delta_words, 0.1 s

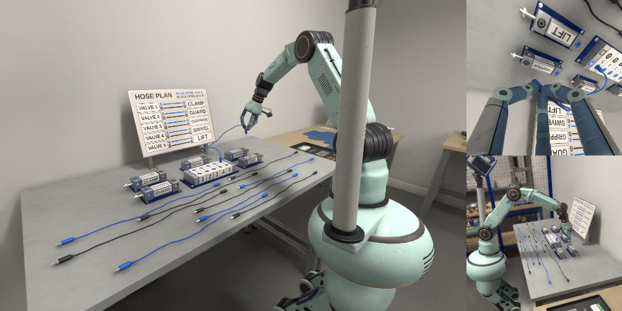R 76 292 1183, -33 94 5, -76 -24 -61, 5, tips 0 -19 146, 7 -1 143, -6 0 142. Base. Camera 1321, 1 36 93, 100 -3 0

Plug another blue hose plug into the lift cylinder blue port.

R left 3 down 2 near 36 tipnear 10 cw 1 tipleft 3 close 2t500500500i489499495m511498494 B500500500
